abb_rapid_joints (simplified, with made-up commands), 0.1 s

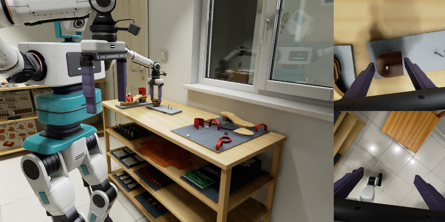R joints 128 48 -110 93 -65 98 -138, 459 -277 319, 0 0 -100, 0 -100 0, 128. L joints 63 112 -96 64 -66 67 15, 120 770 70, 0 0 -100, 93 -38 0, 75. Torso joints 371. Base. Camera 837 -778 472, -36 89 -28, 93 38 1
T_ROB_R: MoveAbsJ [128.0,48.4,-109.8,92.9,-65.1,98.4,-138.0], v10, fine, tool0;
T_ROB_R: g_MoveTo 128.0;
T_ROB_L: MoveAbsJ [63.4,111.5,-95.8,64.3,-66.5,67.4,15.4], v10, fine, tool0;
T_ROB_L: g_MoveTo 74.7;
Set_torso [370.9];
Set_base [0.0,0.0,0.0];

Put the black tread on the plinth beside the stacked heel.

T_ROB_R: MoveAbsJ [128.0,48.5,-109.8,92.9,-65.1,98.4,-138.1], v10, fine, tool0;
T_ROB_L: MoveAbsJ [62.5,112.6,-93.3,65.0,-67.2,68.9,15.9], v100, fine, tool0;
